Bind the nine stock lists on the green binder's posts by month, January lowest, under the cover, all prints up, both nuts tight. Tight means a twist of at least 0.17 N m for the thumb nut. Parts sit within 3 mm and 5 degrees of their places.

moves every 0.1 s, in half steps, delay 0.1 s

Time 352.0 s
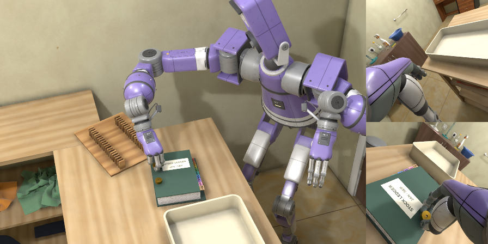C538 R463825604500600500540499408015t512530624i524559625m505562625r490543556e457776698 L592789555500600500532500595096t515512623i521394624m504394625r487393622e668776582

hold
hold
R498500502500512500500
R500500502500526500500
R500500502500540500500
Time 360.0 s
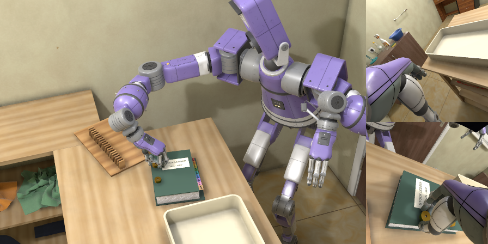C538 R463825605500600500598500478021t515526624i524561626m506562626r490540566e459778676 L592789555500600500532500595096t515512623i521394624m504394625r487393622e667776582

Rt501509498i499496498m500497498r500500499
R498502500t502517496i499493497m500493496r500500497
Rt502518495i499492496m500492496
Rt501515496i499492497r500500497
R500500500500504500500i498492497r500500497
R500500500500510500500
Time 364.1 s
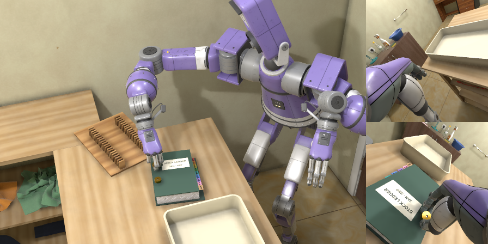C538 R463825605501600500530499405015t514530624i524557625m506562626r490543556e457775701 L592789555500600500532500595096t515512623i521394624m504394625r487393622e667776582

R498500500502510500500
R498500500502520500500
R498500502500530500500
R498500502500534500500e501492515
R498500502500532500500
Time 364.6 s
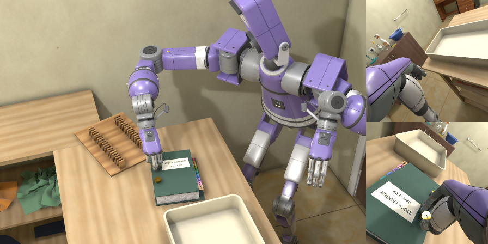C538 R463825605501600500515500401015t514530624i524557625m506562626r490543556e457775703 L592789555500600500532500595096t515512623i521394624m504394625r487393622e667776582

R498500502500526500500
Rt508520493m499485493
hold
R498500502502502502500
hold
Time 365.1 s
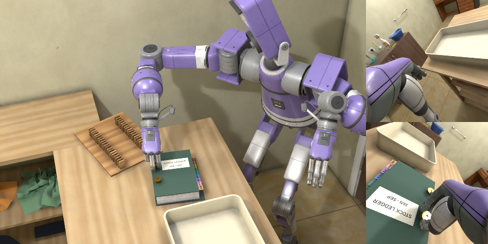C538 R463825605501600499501499400015t514530624i524558625m505562626r490543556e457774703 L592789555500600500532500595096t515512623i521394624m504394625r487393622e667776582

hold
R498500502500510500500
R498500502500520500500
R498500502502530500500
R498500502502534500500
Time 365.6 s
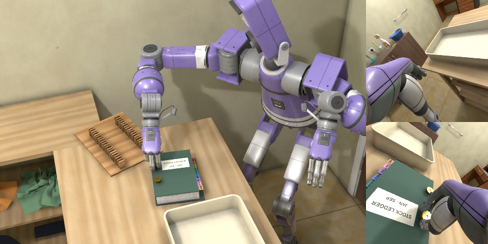C538 R463825605500600499492499400015t514530624i524558625m504562625r490543556e457774703 L592789555500600500532500595096t515512623i521394624m504394625r487393622e667776582

R498500502500532500500
R498500502500526500500
R498500502500516500500
hold
hold
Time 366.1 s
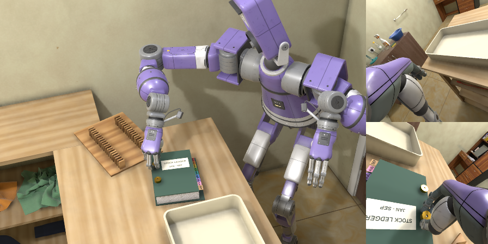C538 R463825605500600499472499404015t514530623i524558625m504562626r490543556e457775703 L592789555500600500532500595096t515512623i521394624m504394625r487393622e667776582

R498500502502510500500
R498500502502520500500e499496494
R498500502500530500500
R498500502500536500500
R498500502502532500500
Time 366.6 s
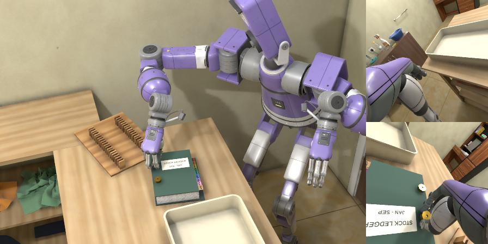C538 R463825605500600499457499410014t514530623i524558625m504562626r490543556e457775701 L592789555500600500532500595096t515512623i521394624m504394625r487393622e668775582

R497500504502526500500
R497500504502516500500
hold
hold
R497498504500496500500t507515496i498493498m501488495
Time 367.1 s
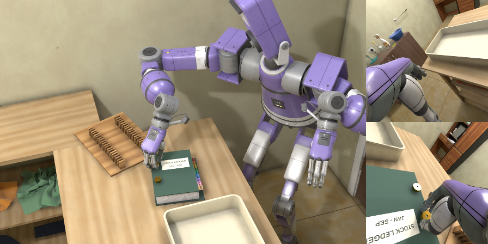C538 R463825605500600500444500417015t514530624i524558625m504562626r490543556e457775699 L592789555500600500532500595096t515512623i521394624m504394625r487393622e668775582

R497498504500492500500t502505499i499498499m500496498
R497498504500492500500t500499500i500501500m500501500
R500498502502490500500t500499500m499501500
R498498502502482500500t500498500i500501500m500501500
R498498502500468500500t500498500i500501500m500502500
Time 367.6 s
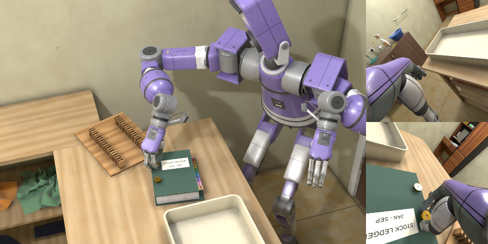C538 R463824605500600500451500413019t514529624i525560626m504564626r490543556e457775701 L592789555500600500532500595096t515512623i521394624m504394625r487393622e668775582

R498500502500444500500t500495500i500507499m500506499r500499502
R500502502502422500500t501495500i500511499m501506499r500499505e501492516
R500500502500412500500i499510499r500499505
R498498500498412500500i499504500r500499506
R498500498498424500500m501501500r500499505
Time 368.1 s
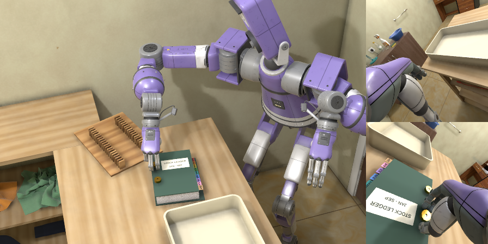C538 R463824605500600500510500400033t514523624i524572625m505570625r490542560e457774703 L592789555500600500532500595096t515512623i521394624m504394625r487393622e668776582

R500502498500438500500t501500501r500499504
R502502500500456500500r500499503
R500502500500470500500
Rr500500501
R500500500500496500500
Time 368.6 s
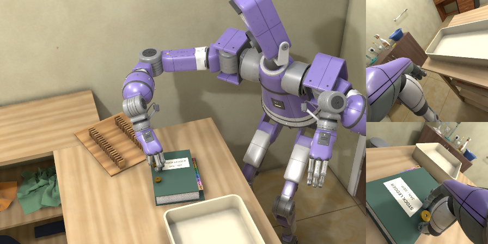C538 R462825605500600500552500414033t515523625i524571625m506571625r490540566e457776697 L592789555500600500532500595096t515512623i521394624m504394625r487393622e668776582

R500500500
Rt500506499i500497500m500496500
hold
Rt500505500i500497501m500496501
Rt500503500i500497500m500495500
Rt500503500i500496500m500495500
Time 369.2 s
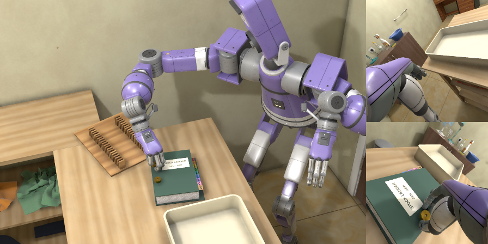C538 R462825605500600500552500415024t515528624i524568625m506567626r490540566e457776697 L592789555500600500532500595096t515512623i521394624m504394625r487393622e668776582

Rt500499500i500495500m500494500
Ri500496500m500499500
Ri500495500m500500499
Ri500495500
Rt500501500i500499500m500498500
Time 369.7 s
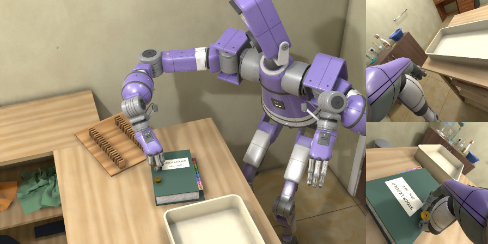C538 R463825605500600500552500415020t515528624i524562626m506564625r490540566e457776697 L592789555500600500532500595096t515512623i521394624m504394625r487393622e668776582

Rt500508499i499497499m500495499r500500499
Rt501511497i499496498m500494498r500500497
R500500500500504500500t501511497i499495498m500494497
R500500500500510500500t501513496i499494498m500493497r500500497
R500500500500520500500t501514496i499493498m500492497r500500497
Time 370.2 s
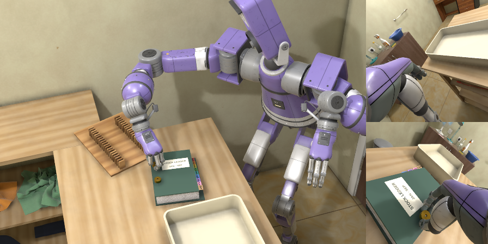C538 R463825605500600500549500413017t515530624i524561625m506563625r490540563e457776697 L592789555500600500532500595096t515512623i521394624m504394625r487393622e668776582

R500500500500528500500t501515496e501488518
R500498500500524500500m499491497r500500497
Rt503515496r500501497
hold
Rt505516495i498493497m500491496r500501497
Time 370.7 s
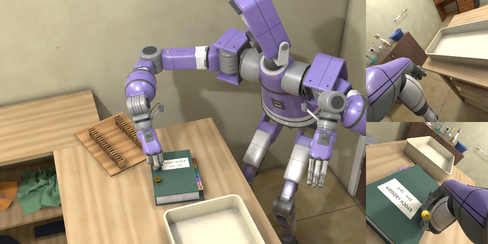C538 R463825605500600500536500407016t513530624i524560625m506562625r490541559e457774700 L592789555500600500532500595096t515512623i521394624m504394625r487393622e667776582

R500500500500508500500t505518494i498492497m500490496r500501498
R500500500500520500500t505520493i498491496m500489495r500501498
R500500500500526500500t505521493r500501499
R498498500500524500500t506520493r500501499
R498498500500516500500t507520493
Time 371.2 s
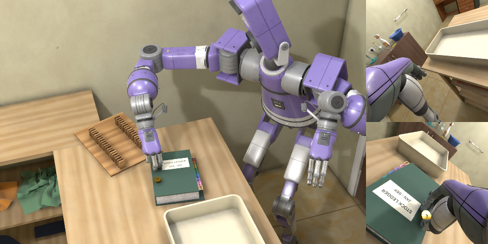C538 R463825605500600500521500402015t512531624i525560624m506562625r490543556e457774702 L592789555500600500532500595096t515512623i521394624m504394625r487393622e667776582

hold
Rt509520493
R498498500500502500500
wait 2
R498500500500510500500t510520493i497491497
R498500500500518500500
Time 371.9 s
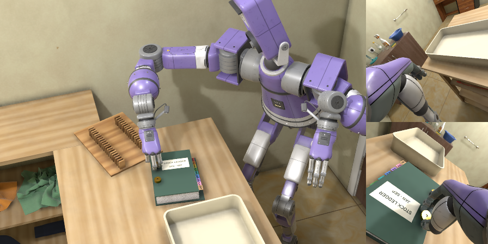C538 R463825605500600500516500401015t512531624i525560624m506562625r490543556e457774702 L592789555500600500532500595096t515512623i521394624m504394625r487393622e667776582

R498498500500526500500
R498498500500532500500t511521493
R498500500500536500500
R498500500500536500500
R500500500500530500500t512521492i497489496
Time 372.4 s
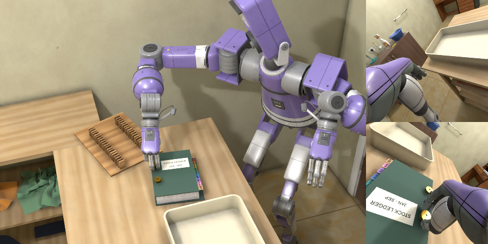C538 R462825605500600500489500401015t512531624i524561625m506561625r490543556e457774704 L592789555500600500532500595096t515512623i521394624m504394625r487393622e667776582

R502500500500522500500
hold
Rt513521492
R502500500500502500500
hold
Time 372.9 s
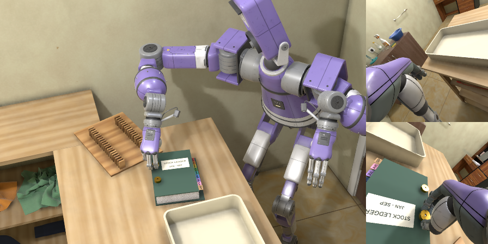C538 R462825605500600499479499402015t512531623i524561625m506561625r490543556e457774704 L592789555500600500532500595096t515512623i521394624m504394625r487393622e667776582

Rt514521492
Rt511516495i498491497m499492496
R504498501502496500500t504505499i499497499m500497499
R504496501502492500500t500499500i500501500m500501500
R502496500500490500500i500501500m501501500
R502496500500486500500t501498500i500501500m500502500
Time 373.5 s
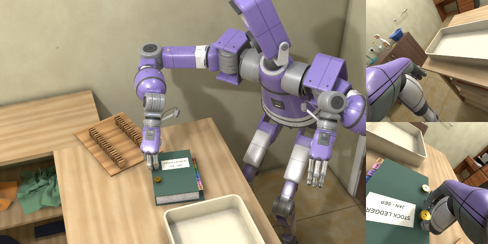C538 R462825605500600500484500401019t511529624i524563625m506563625r490543556e457774704 L592789555500600500532500595096t515512623i521394624m504394625r487393622e667776582

R502498500500472500500t501498500i500502500m500502500
R502500500500454500500t501494500i500506500m500506500r500499502e499494494
R500504500500436500500t502494501m500506500r500499505
R500502498500430500500t502496501r500499505
R500504498500446500500r500499505
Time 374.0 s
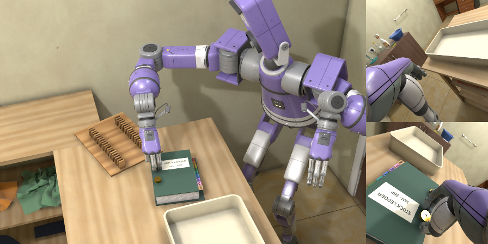C538 R463825605500600500528500404032t513523624i524569625m506570625r490542560e457774701 L592789555500600500532500595096t515512623i521394624m504394625r487393622e667776582

R500500500500466500500t501500500r500499505
R500500502500482500500i500501500r500499505
R500500500t501500500
hold
Rt501503500i500497500m500497500
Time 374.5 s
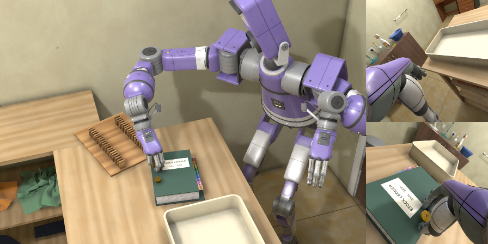C538 R463825605500600500543500410033t515523624i524570625m506570625r490540566e457775699 L592789555500600500532500595096t515512623i521394624m504394625r487393622e667776582

Rt500505500i500495500m500495500
Rt500505500i500495500m500495500
Rt500505500i500495500m500495500
Rt500504500i500495500m500495500
Rt500502500i500494500m500495500
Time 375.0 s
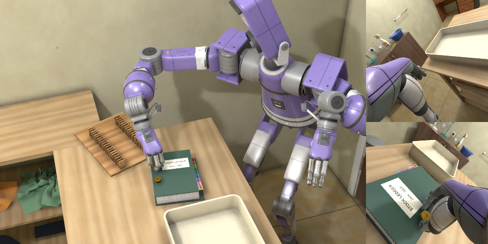C538 R463825605500600500543500410020t515529625i524563626m506564626r490541566e457775699 L592789555500600500532500595096t515512623i521394624m504394625r487393622e667776582

Rt500499500i499494500m500499500
Ri499494500
Rt501507498i499498499m500496498
Rt501516496i499495498m500492497r500500497
Rt502521494i499493496m500490496
Rt501517495m500491497r500500497
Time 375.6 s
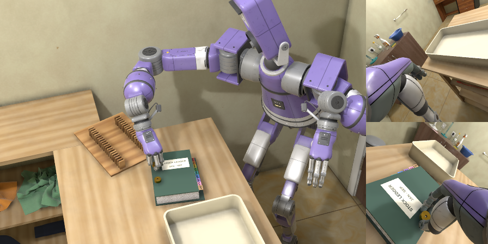C538 R463825605500600500543500410017t515530624i524560626m506562625r490541564e457775699 L592789555500600500532500595096t515512623i521394624m504394625r487393622e667776582

R500500500500502500500r500500497
R500500500500508500500i498493498
R500500500500516500500m499491496r500500497
R500500500500524500500
R500500500500526500500t502516495r500501497
